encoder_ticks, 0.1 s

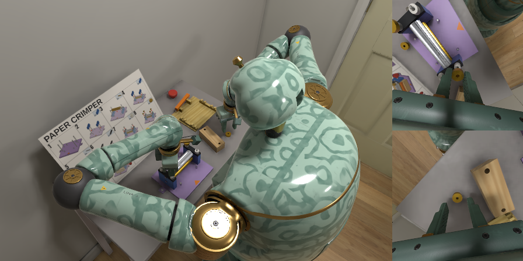R joints 109 61 -125 137 96 -81 132, 335 -250 55, 0 0 -100, 51 86 0, 38. L joints 108 28 -103 128 118 -94 169, 352 81 134, 0 0 -100, -67 74 0, 22. Torso joints 286. Base. Camera -37 448 996, 39 -50 -78, -78 -62 1
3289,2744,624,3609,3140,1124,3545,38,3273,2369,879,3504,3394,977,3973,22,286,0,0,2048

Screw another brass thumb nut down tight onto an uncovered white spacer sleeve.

3289,2742,624,3609,3141,1124,3547,38,3267,2368,876,3503,3386,978,3972,11,286,0,0,2048
